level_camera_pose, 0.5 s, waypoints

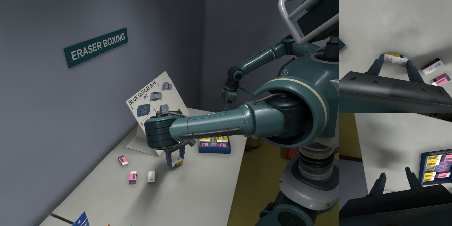R 278 626 1106, -16 99 2, 0 2 -100, 53. L 6 691 787, 0 100 -1, -79 -1 -62, 59. Base. Camera 728, -1 50 87, 100 3 0
R570656527484599502500502400053 L501673447500600499421499438059 B500500500

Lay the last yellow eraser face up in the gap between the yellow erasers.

R541652523422563494535535413044 L502663474500584555416529455056
